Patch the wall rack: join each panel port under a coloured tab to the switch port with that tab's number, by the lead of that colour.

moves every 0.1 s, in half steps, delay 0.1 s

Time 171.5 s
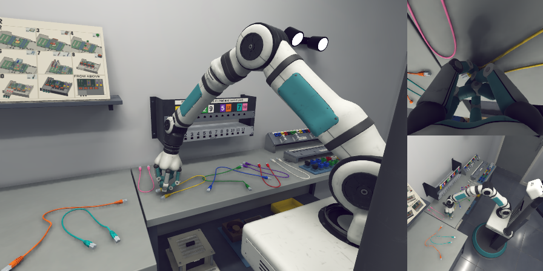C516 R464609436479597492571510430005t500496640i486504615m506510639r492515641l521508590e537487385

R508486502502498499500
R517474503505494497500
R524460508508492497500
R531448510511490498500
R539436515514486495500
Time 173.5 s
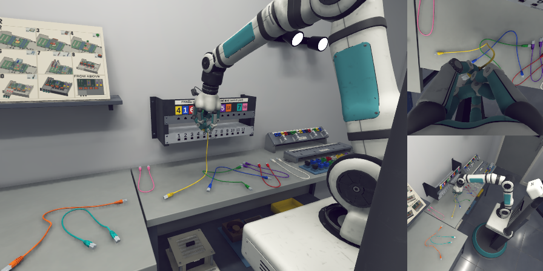C516 R502553455486597521594519473006t500496640i486504615m506510640r493515641l521508590e568464363

R542444520507482496500
R538440517508480494500
R532440515508474494500
R525438512510470493500
R520436508509466492500
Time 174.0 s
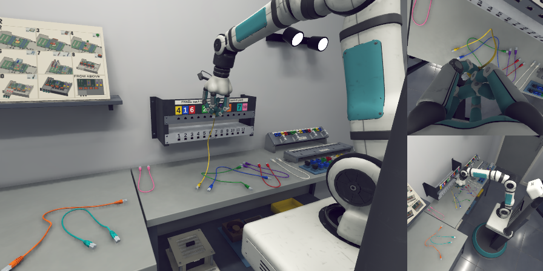C516 R512537461486596525599516495006t500496640i486504615m506510640r493515641l521508590e573463359

R515434504510464490500
R511434502512462492500
R508434502512460492500
R507434500512458489500
R507434500512458489500
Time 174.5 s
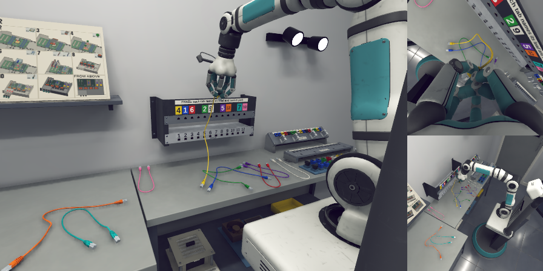C516 R515519462484594529595506531006t500496640i486504615m506510640r493515641l521508590e575462356

R506434498512460489500
R506434501511460488500
R506434501513460487500
R506436501514460488500
R506442498513464491500
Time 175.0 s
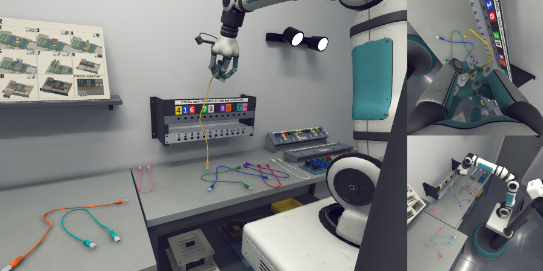C516 R516502463483592534576491564006t500496640i486504615m506510640r493515641l521508590e576462355

R507452500510470493500
R507466500508478494500
R504476499506486498500
R502486499504492499500
hold
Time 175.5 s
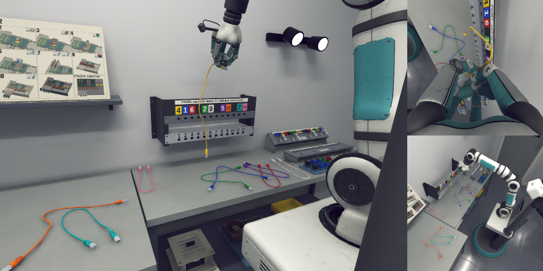C516 R516492463479591537560482578006t500496640i486504615m506510640r493515641l521508590e577461354

hold
R504498499
hold
hold
R503498498
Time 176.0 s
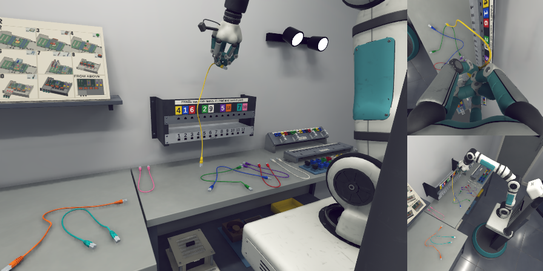C516 R516492463479590537559481578006t500496640i486504615m506510640r493516641l521508590e577461354

hold
hold
hold
hold
hold
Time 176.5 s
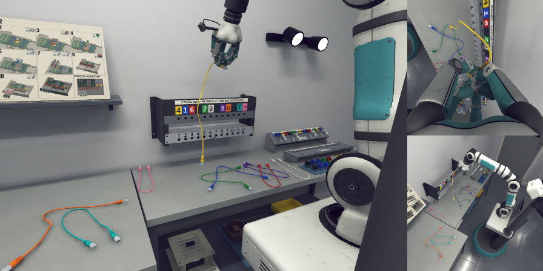C516 R516492463479590537559481578006t500496640i486504615m506510640r493516641l521508590e577461353

hold
hold
hold
hold
hold
